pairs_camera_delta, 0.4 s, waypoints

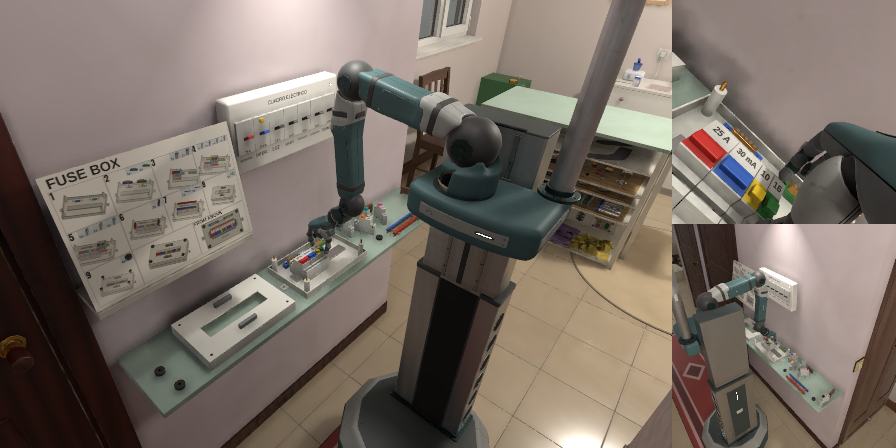R -56 74 1428, -3 82 57, -76 -39 52, 30, tips 15 16 124, 15 77 125, 6 45 63. Base. Camera 936, 3 -83 -56

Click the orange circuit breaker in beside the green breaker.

position x=-3 y=-9 z=-11 rotation rx=+0.4 ry=-1.2 rz=-2.8 grip=+7 thumb thumb_x=+0 thumb_y=-6 thumb_z=+0 index index_x=+0 index_y=+6 index_z=+0 middle middle_x=+0 middle_y=-1 middle_z=+10 | base forward=+0 left=+0 turn_left=+0.0
